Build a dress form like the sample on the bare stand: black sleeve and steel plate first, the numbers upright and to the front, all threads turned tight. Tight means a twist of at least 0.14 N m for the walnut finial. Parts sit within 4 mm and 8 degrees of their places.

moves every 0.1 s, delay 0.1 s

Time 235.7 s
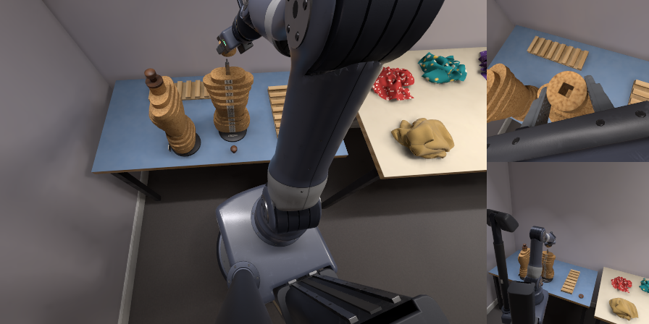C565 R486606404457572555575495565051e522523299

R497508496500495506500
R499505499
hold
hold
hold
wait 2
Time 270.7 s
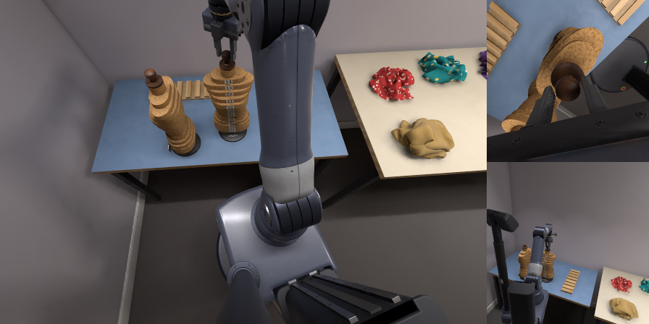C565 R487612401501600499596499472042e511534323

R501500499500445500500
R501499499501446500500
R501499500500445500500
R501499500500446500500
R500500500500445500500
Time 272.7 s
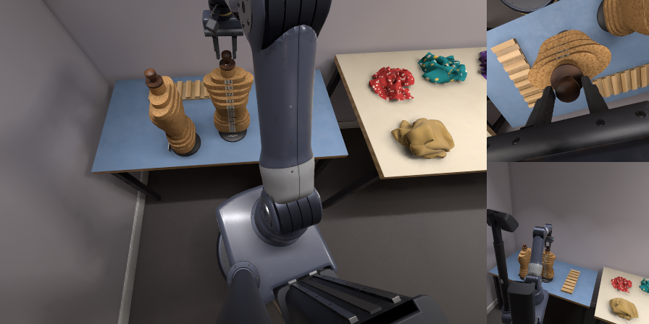C565 R487612401500600500400500497042e511533322

R501500499500501500460
hold
R500500499500503501500
R500500499500522501500
R500500499500543500500
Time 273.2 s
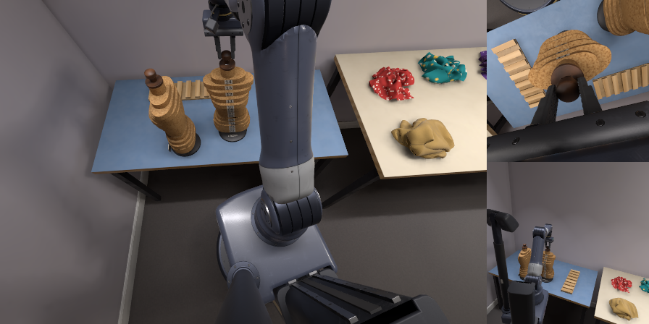C565 R487612401500600500400500499032e511533322

R500500499500553500500
R500500499500554500500
R500499499500554500500
R501499499500555500500
R501499499500554500500
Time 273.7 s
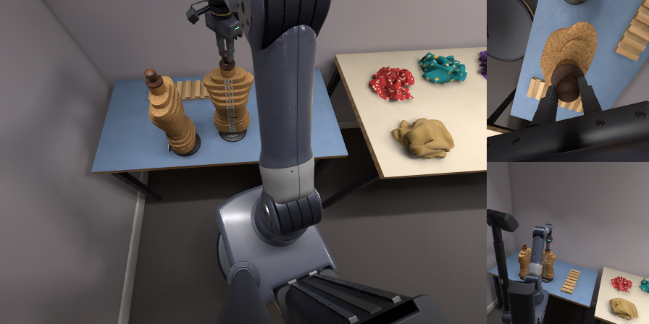C565 R487612401501600500439501579032e511533322

R501499499500554500500
R501499499500554500500
R501499499500554500500
R501499499500555500500
R501499498500555500500
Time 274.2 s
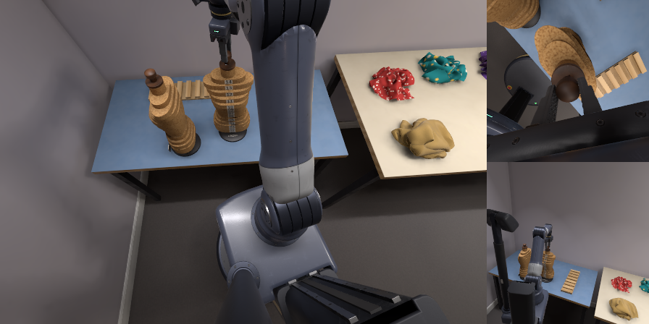C565 R487612401501600500535500593032e511534322

R501499498500555500500
R500499498499555500500
R500499498499555500500
R500499498500554500500
R500499498500554500500
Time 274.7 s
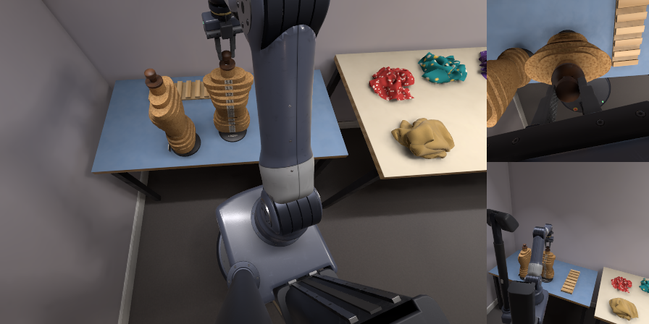C565 R487613401501600499598499518032e511534323

R500499498500554500500
R500499498500554500500
R500499498500555500500
R500499498500555500500
R500499498499555500500
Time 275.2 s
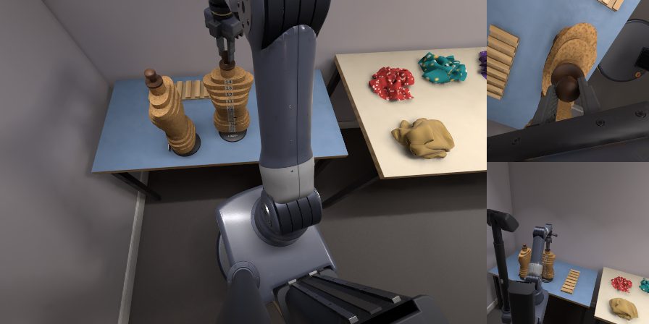C565 R487613401500600499567499426032e511534322

R500499498499555500500
R499499498500555500500
R499499499500554500500
R499499499499554500500
R499499499500554500500
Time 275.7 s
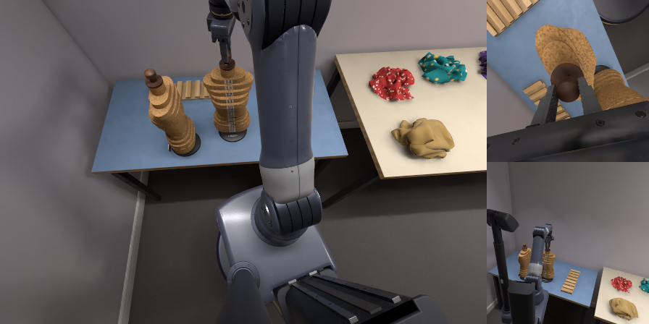C565 R487613401500600500471500404032e511534322

R499499499500551500500
R500499499500532501500
R500499499500512501500
hold
hold
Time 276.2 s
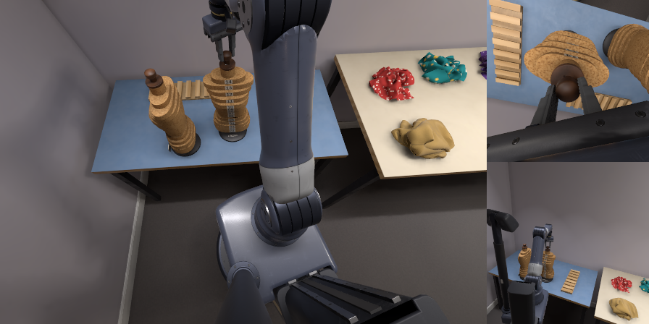C565 R487613401500600500417500445032e511533322

R500499499500499500510
hold
R500499499
hold
R501499500500497501500
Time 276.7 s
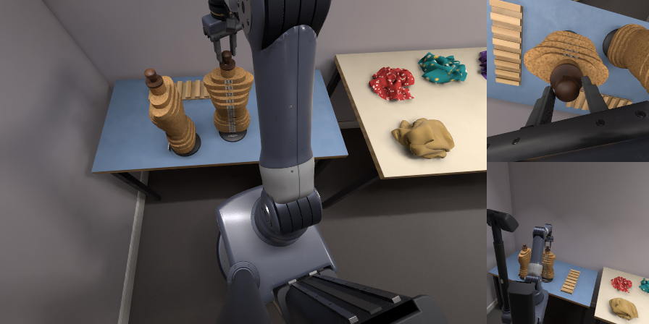C565 R487612401500600500417500444042e511533322

R501499500500478501500
R501499499500457500500
R501500499500447500500
R501500499500445500500
R501499499500445500500
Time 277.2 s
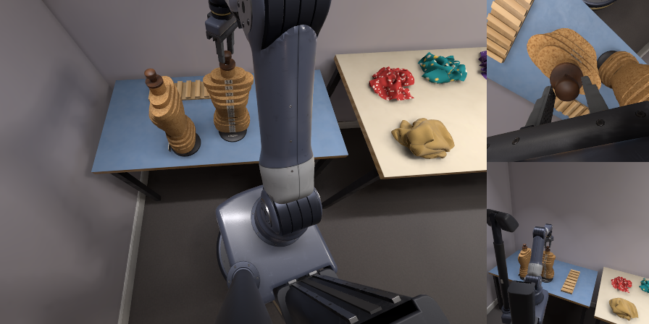C565 R487612401500600499456499410042e511534322

R500499499500445500500
R500499499500445501500
R501500499500446501500
R502499499500446500500
R501499499500446500500
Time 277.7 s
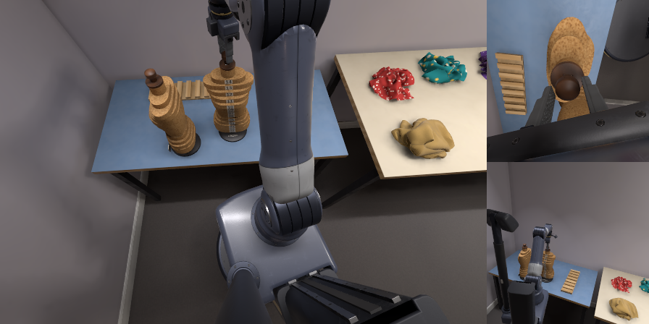C565 R487612401500600499554499416042e511534323

R500499499500445500500
R501500499500445501500
R501500499500446501500
R501499500500446500500
R501499500501445500500
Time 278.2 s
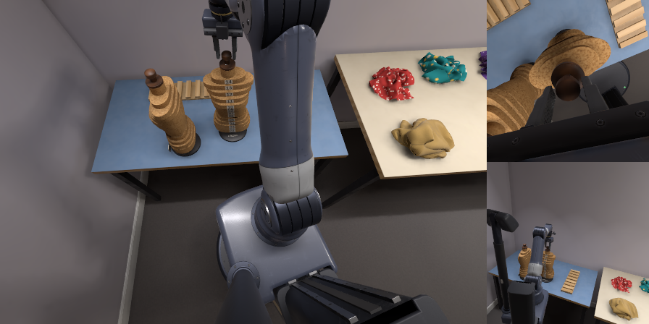C565 R487613401500600499600500502042e511534323

R501500499500445500500
R501499499500446500500
R500499499500445500500
R501499499500445500500
R501499499500445501500
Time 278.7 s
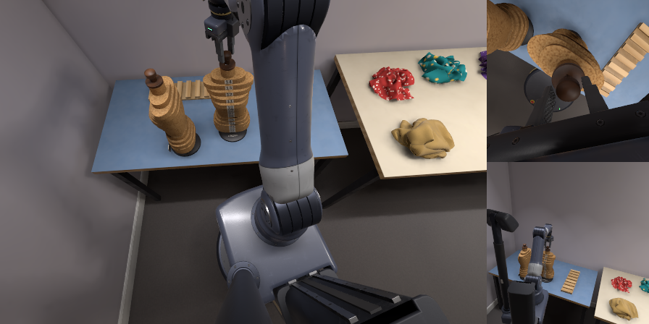C565 R487612401501600499550500586042e511534323

R501499500500445501500
R501500499501445500500
R500500499501445500500
R500499499500445500500
R501499500500445500500
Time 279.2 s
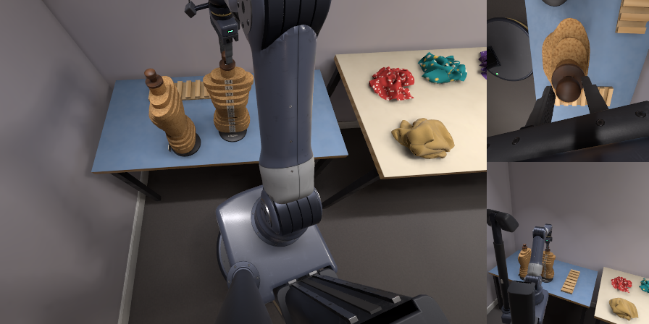C565 R487613401501600500452500588042e511533322

R501499500500446501500
R501499499500446501500
R501499499501450500500
R501499499501468500500
hold
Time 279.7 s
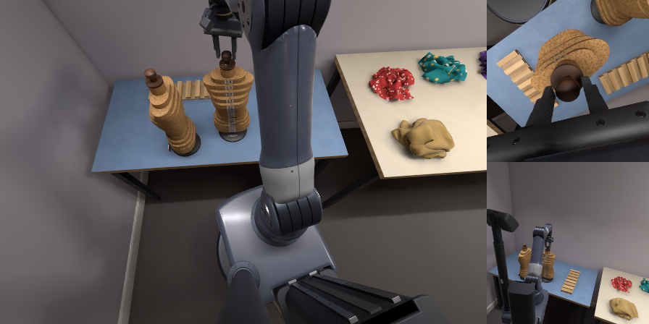C565 R487612401500600500400500508042e511533322

hold
R501500499500500500460
R500500499500500500460
R500499499500500500460
R500499499
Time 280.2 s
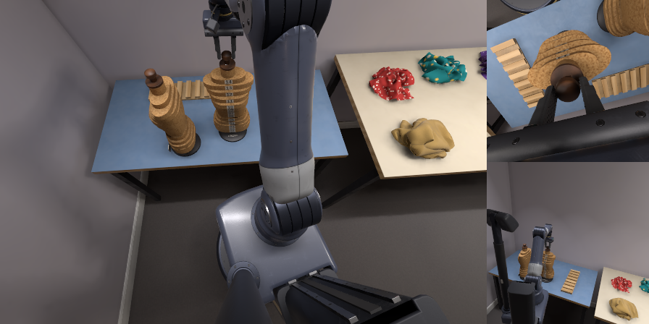C565 R487612401500600500400500497033e511533322

R500499499500504500500
R500499499500523500500
R500499499500543500500
R500499499500553500500
R500499499500555500500
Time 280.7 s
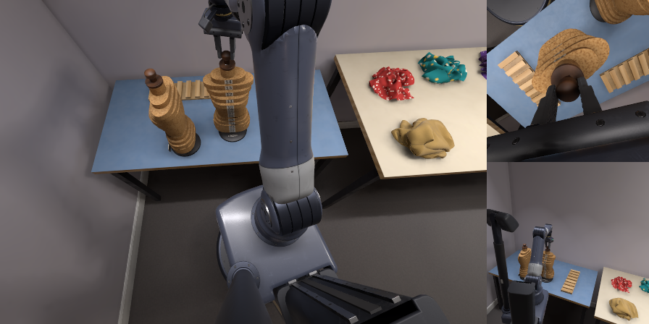C565 R487612401500600500404500529032e511533322

R500499499500555500500
R501499499500555500500
R501499499499555500500
R501499499499555500500
R501499499500554500500
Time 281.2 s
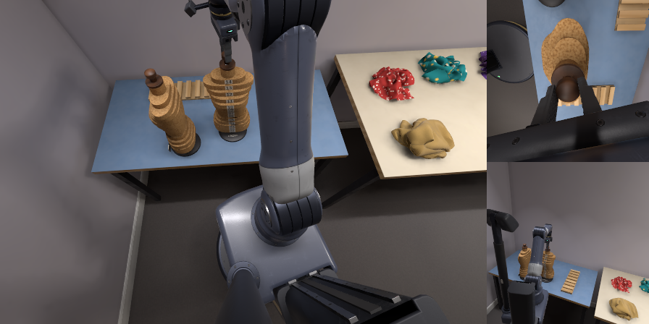C565 R487613401500600500485500599032e511534322

R501499499500555500500
R501499499499554500500
R501499498499555500500
R500499498500554500500
R500499498500555500500
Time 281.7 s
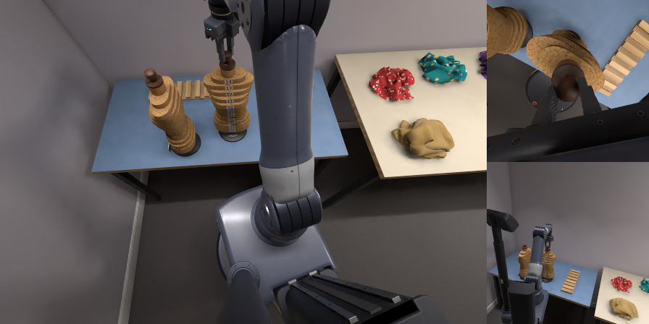C565 R487613401501600500569500572032e511534322

R500499498499554500500
R500499498499554500500
R500499498500554500500
R500499498500555500500
R500499498500554500500
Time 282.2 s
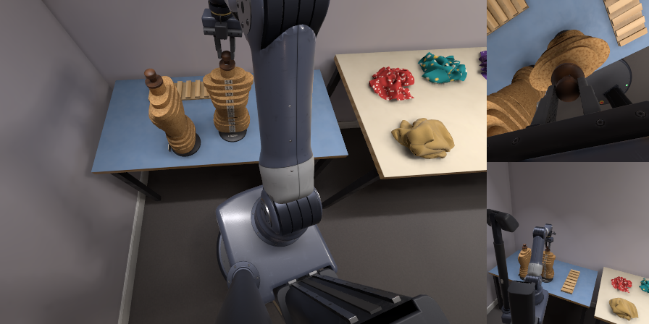C565 R487613401501600499597499477032e511534323

R500499498500555500500
R500499498500555500500
R500499498500555500500
R500499498500555500500
R499498499500555500500
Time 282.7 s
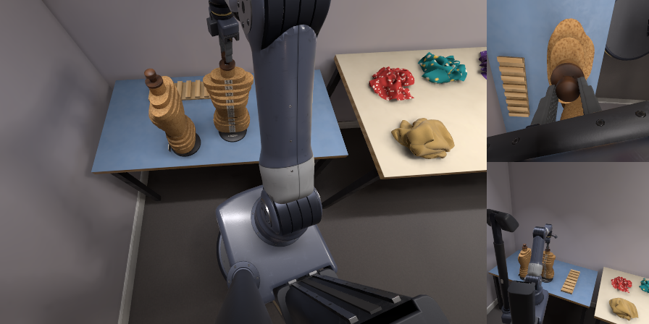C565 R487613401500600499532499405032e511534322

R499498499500555500500
R499498499500554500500
R499498499500554501500
R499498499500550501500
R500498499500532500500
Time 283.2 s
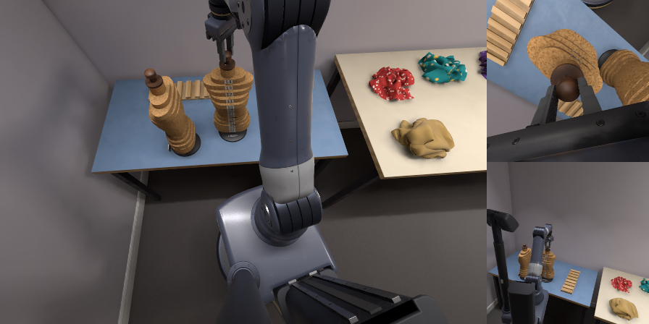C565 R487613401500600499436500424032e511534322

hold
hold
hold
R500498499500500501510
hold
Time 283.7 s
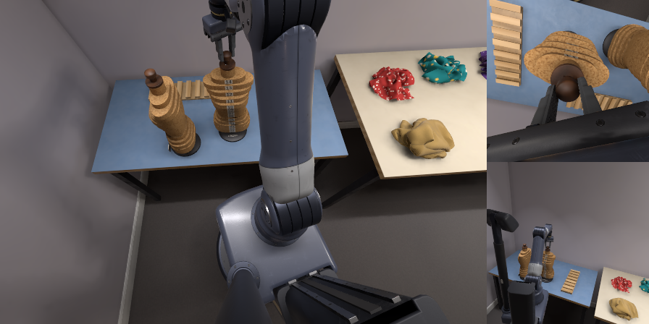C565 R487613401500600499417500444032e511534322

hold
hold
R501500499500488500500
R501500499501468500500
R500500499501454500500
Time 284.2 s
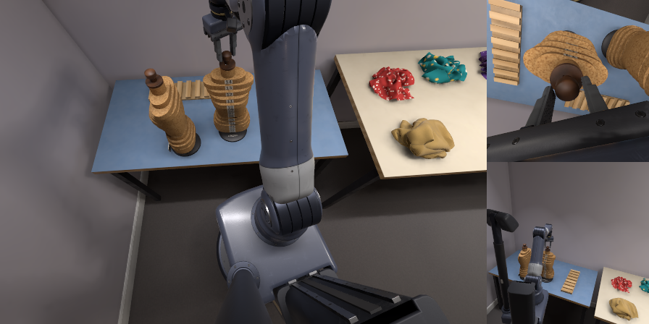C565 R487612401500600499421499439042e512534322

R500499499500449500500
R501499499500449500500
R501499500500449500500
R501499499500448500500
R501500499500449500500
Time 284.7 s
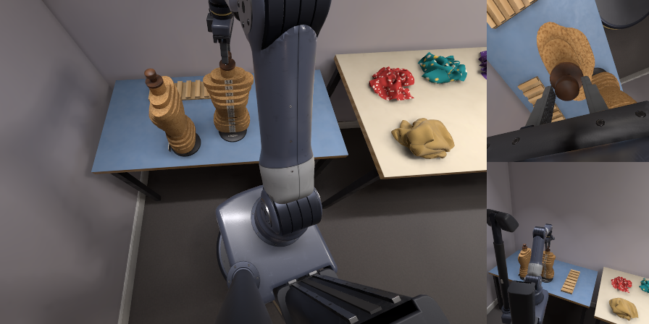C565 R487612401500600499500499400042e511534322

R501500499500449501500
R501499499500449501500
R501499499500448500500
R501499499500449500500
R500500500500448500500
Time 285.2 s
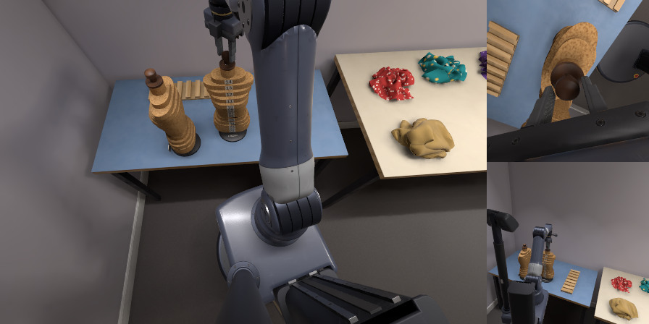C565 R487612401500600499582499443042e511534322

R501499500500449500500
R501499499500448500500
R501499499500449501500
R501500499500460501500
R501500499500480500500
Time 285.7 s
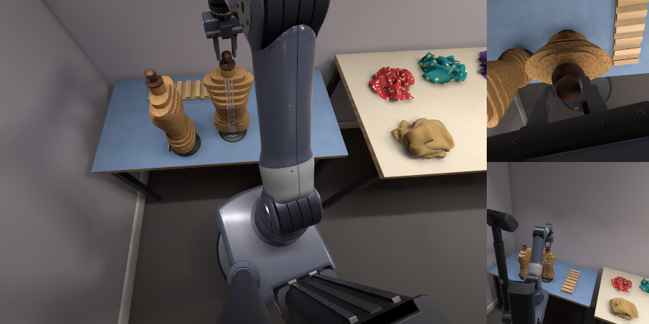C565 R487612401500600499594500535042e511534323

hold
hold
R501499499500501500460
R501499499500501500460
R501499499500500500464
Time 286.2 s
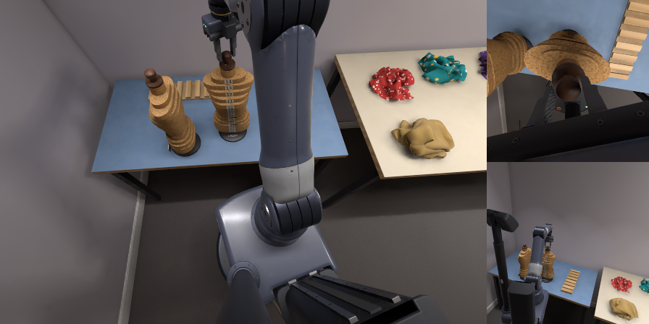C565 R487613401501600499586500551035e511534323

R500499499
R500499499500512500500
R500499499500532500500
R500499499500546500500
R500499499500550500500
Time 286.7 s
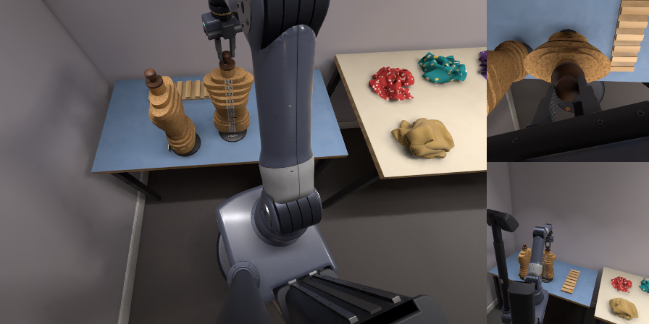C565 R487613401501600499595500531032e511534323

R500499499500552500500
R500499499500552500500
R500499499500552500500
R500499499500551499500
R500499499500552499500
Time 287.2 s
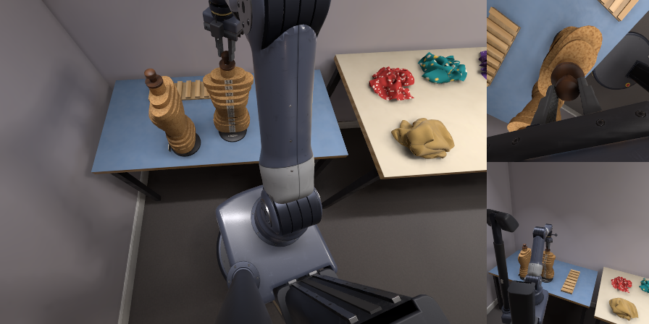C565 R487613401500600499580500440032e511534323

R500499499500552500500
R500499499499552500500
R500499499499551500500
R500499499499551500500
R500499499499552500500
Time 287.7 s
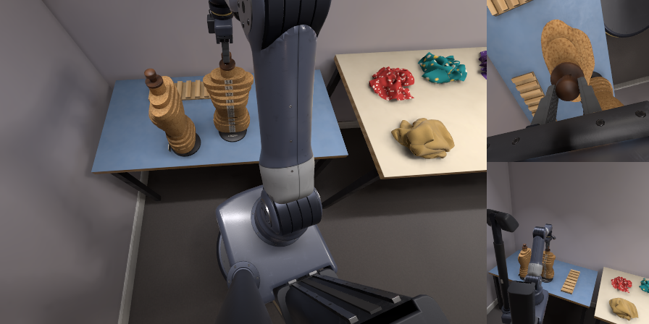C565 R487613401500600500496500400032e511534322

R501499499499552500500
R502499498500554500500
R502499497500542500500
R501499498500521500500
hold
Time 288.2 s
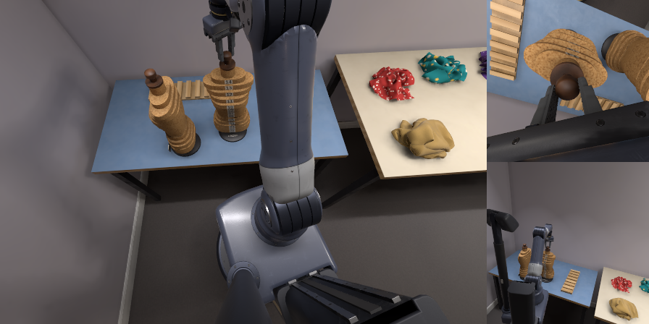C565 R487613401499600500419500442032e511533322

R501499498499503500500
hold
hold
R501499497500501500523
hold
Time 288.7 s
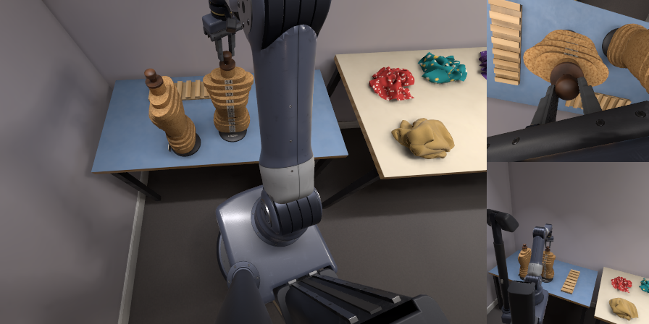C565 R487613401500600500417500444032e511534322

R501499498
hold
hold
hold
R501494499
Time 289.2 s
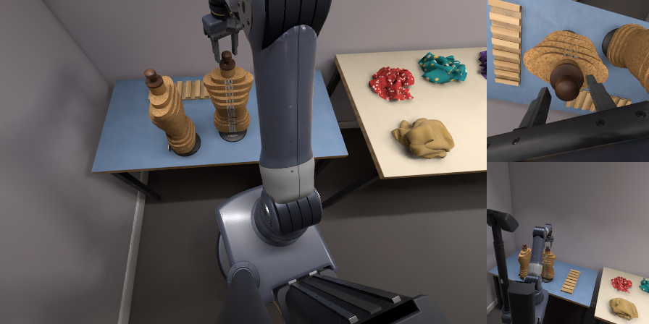C565 R487612401500600500417500444055e511533322

R501484499
R501475499
R501472499
R500468499
R500463499
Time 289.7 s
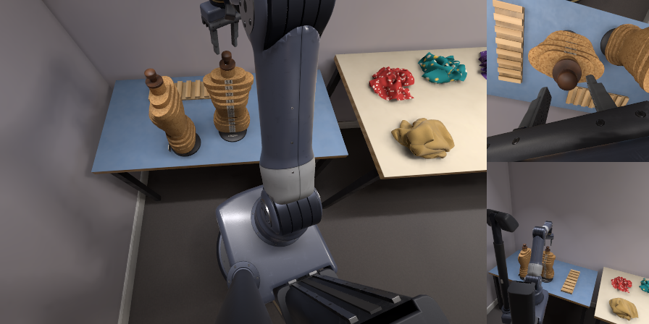C565 R487603401500600500417500444055e512532321

R501465499
R501472499
R501481499
hold
hold
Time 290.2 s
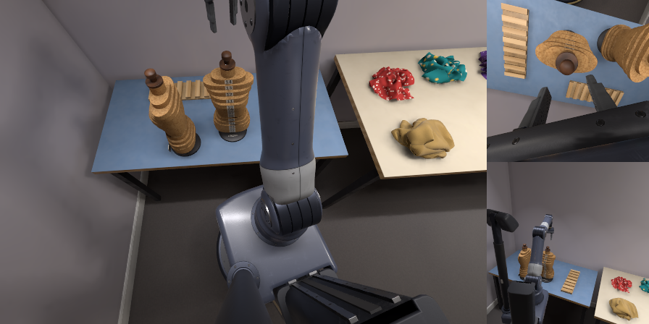C565 R487588401500600500417500445055e512532320

R501500500
hold
hold
hold
hold
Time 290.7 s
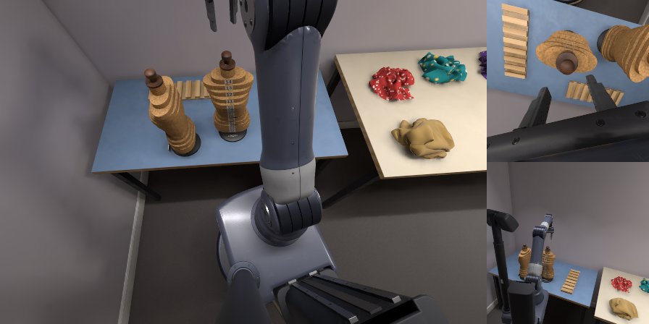C565 R487587401500600500417500445055e512532320

hold
hold
hold
hold
hold
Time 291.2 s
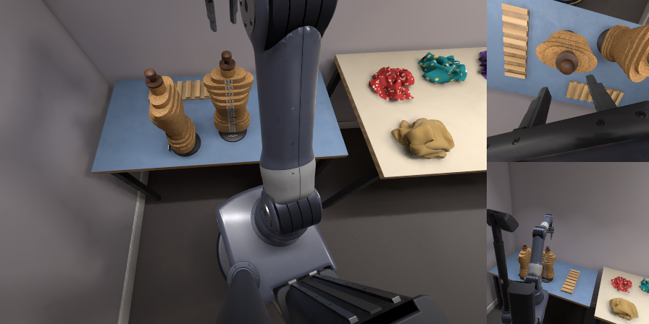C565 R487588401500600500417500445055e512532320

done
